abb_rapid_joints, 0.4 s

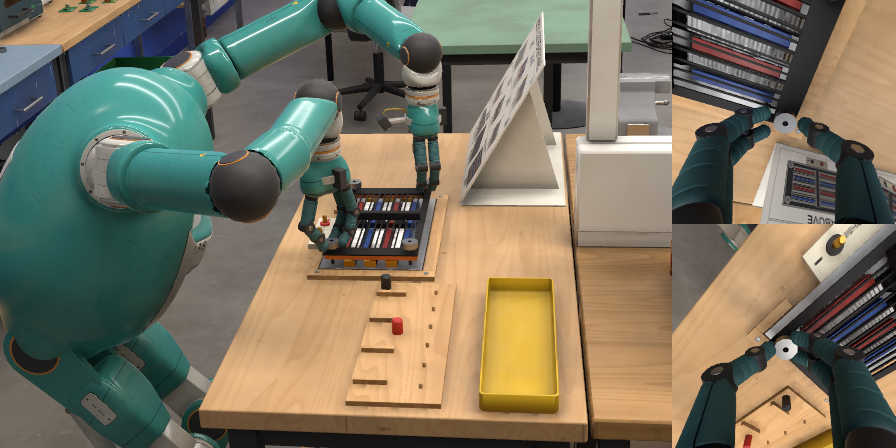R joints 112 77 -63 131 -76 92 -145, 389 -168 53, 2 2 -100, 69 72 3, 15, tips 0 -16 145, 12 15 146, -12 16 147. L joints 136 54 -98 91 -67 81 162, 539 92 57, -1 1 -100, -20 98 1, 29, tips 0 24 146, 12 -22 147, -12 -23 146. Torso joints 365. Base. Camera 575 -1830 779, -10 92 -39, 100 8 -6
T_ROB_R: MoveAbsJ [111.5,76.7,-62.7,131.3,-75.7,91.9,-144.7], vmax, fine, tool0;
T_ROB_R: g_MoveTo 14.6;
T_ROB_R: Set_thumb [0.0,-16.4,144.9];
T_ROB_R: Set_index [11.5,14.8,145.9];
T_ROB_R: Set_middle [-11.5,15.6,146.9];
T_ROB_L: MoveAbsJ [136.3,53.7,-97.6,90.5,-67.3,81.1,162.4], vmax, fine, tool0;
T_ROB_L: g_MoveTo 29.3;
T_ROB_L: Set_thumb [0.0,23.9,145.7];
T_ROB_L: Set_index [11.5,-22.4,146.7];
T_ROB_L: Set_middle [-11.5,-22.6,146.4];
Set_torso [364.5];
Set_base [0.0,0.0,0.0];

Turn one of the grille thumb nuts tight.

T_ROB_R: MoveAbsJ [111.4,76.7,-62.9,131.4,-76.0,91.8,-142.8], vmax, fine, tool0;
T_ROB_R: g_MoveTo 0.3;
T_ROB_R: Set_thumb [0.0,1.9,136.7];
T_ROB_R: Set_index [11.5,2.0,141.0];
T_ROB_R: Set_middle [-11.5,0.8,140.9];
T_ROB_L: MoveAbsJ [135.9,53.8,-97.4,90.7,-67.6,80.9,160.6], vmax, fine, tool0;
T_ROB_L: g_MoveTo 18.8;
T_ROB_L: Set_thumb [0.0,17.9,145.7];
T_ROB_L: Set_index [11.5,-17.4,146.7];
T_ROB_L: Set_middle [-11.5,-17.6,146.4];
Set_base [0.1,0.0,0.0];
